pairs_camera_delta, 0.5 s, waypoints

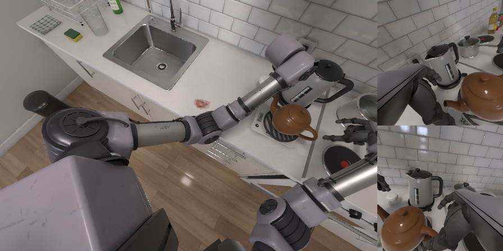R 531 17 494, -28 -3 96, 80 -56 21, 48, tips 15 3 125, 24 89 126, 5 43 74, -11 40 66, -27 38 59. L 393 -153 564, 16 55 82, -80 56 -22, 84, tips 15 2 124, 25 -98 126, 5 -96 125, -15 -96 122, -38 -93 108. Base. Camera 1577, 0 -36 -93

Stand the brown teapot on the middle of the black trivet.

R: position x=+10 y=+3 z=-30 rotation rx=-0.1 ry=-0.1 rz=+0.0 grip=+22 thumb thumb_x=+1 thumb_y=-15 thumb_z=-2 index index_x=+2 index_y=+16 index_z=-1 middle middle_x=+0 middle_y=+0 middle_z=+0 ring ring_x=+0 ring_y=+0 ring_z=+0 little little_x=+0 little_y=+0 little_z=+0 | L: position x=-10 y=-22 z=-20 rotation rx=-0.1 ry=-0.1 rz=+0.1 grip=+12 thumb thumb_x=+0 thumb_y=+10 thumb_z=-1 index index_x=+1 index_y=-8 index_z=-1 middle middle_x=+0 middle_y=-11 middle_z=+0 ring ring_x=-1 ring_y=-10 ring_z=+0 little little_x=-2 little_y=-9 little_z=-5 | base forward=+0 left=+0 turn_left=+0.0
